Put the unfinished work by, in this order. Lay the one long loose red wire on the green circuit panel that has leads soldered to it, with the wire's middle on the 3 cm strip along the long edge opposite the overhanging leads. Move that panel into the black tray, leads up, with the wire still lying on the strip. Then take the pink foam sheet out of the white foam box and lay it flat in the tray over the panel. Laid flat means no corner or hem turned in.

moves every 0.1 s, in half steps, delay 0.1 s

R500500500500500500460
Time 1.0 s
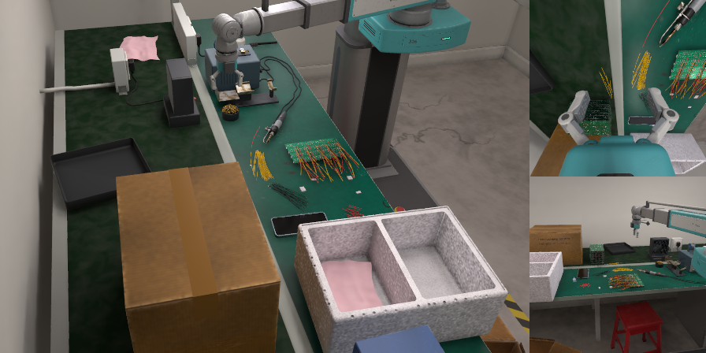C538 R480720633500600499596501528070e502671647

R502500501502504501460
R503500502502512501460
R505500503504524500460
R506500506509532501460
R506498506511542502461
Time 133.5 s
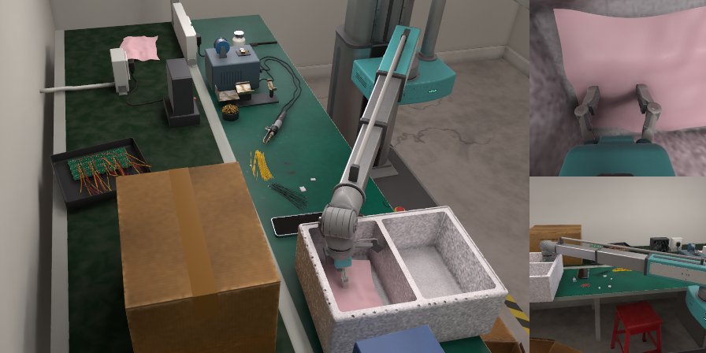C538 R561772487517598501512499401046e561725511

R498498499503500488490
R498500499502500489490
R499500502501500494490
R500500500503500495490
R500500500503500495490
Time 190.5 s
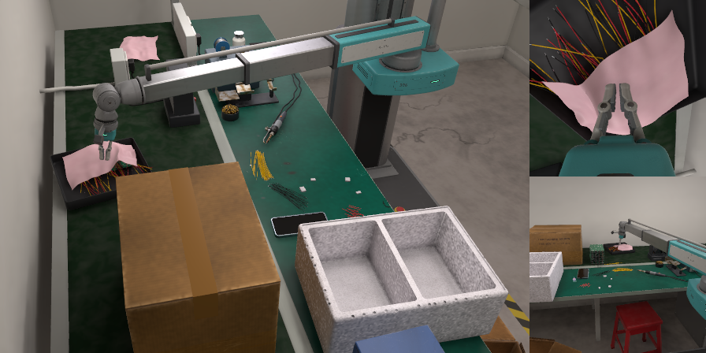C538 R386762595483597483402482495004e416714616

R459490490502504524500
R471490494501502517500
R483494497499500509500
R496498500500500504500
hold
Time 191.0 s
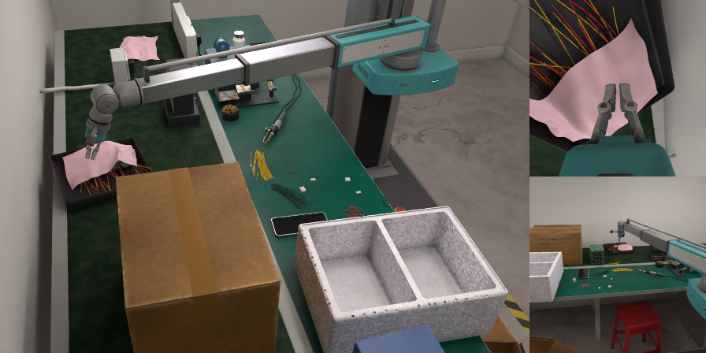C538 R377760593467593484406467497004e416714613

hold
R500500500
R500510500e498510499
R500526500e498526499
R498538499e498538499
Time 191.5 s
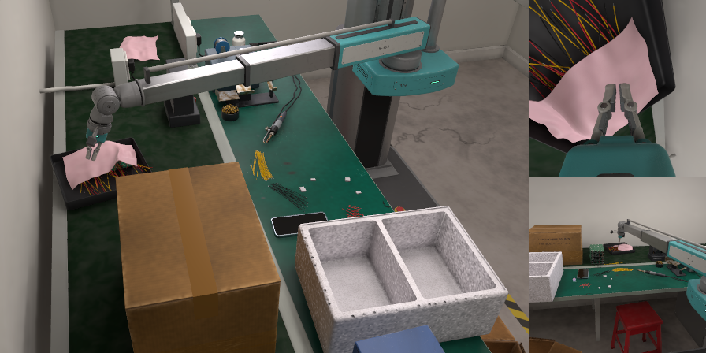C538 R378761593467593484406466497004e416715613

R500538500e498538499
R500528500e500528500
hold
hold
hold
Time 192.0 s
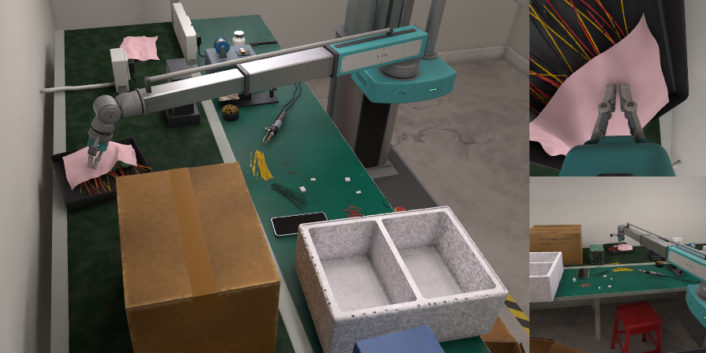C538 R378768593467593484406466497004e416723613

hold
R504500493497500498500
R507500488493500496500
R506498485492500498500
R506498485492500498500
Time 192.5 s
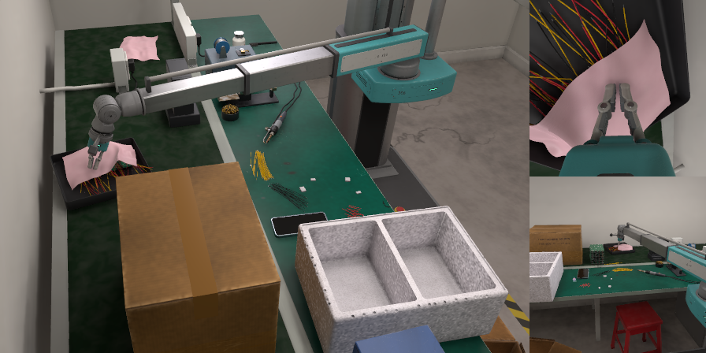C538 R378768592468593481405468498004e416723613

R509498485492500498500
R508498486492500498500
hold
R501500498498500499500
hold
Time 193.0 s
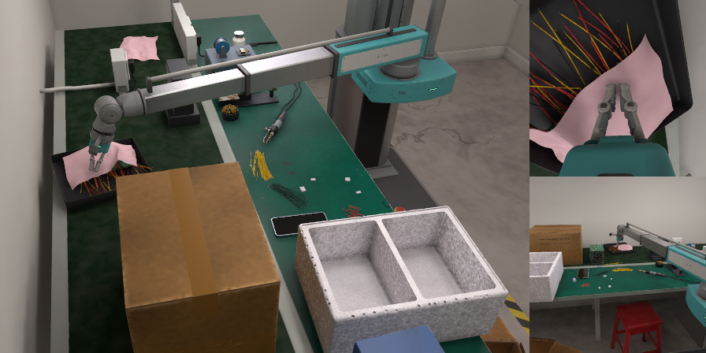C538 R380768589470592476405469500004e417723613

R500500500
hold
R500506500
R500512500
R500512500
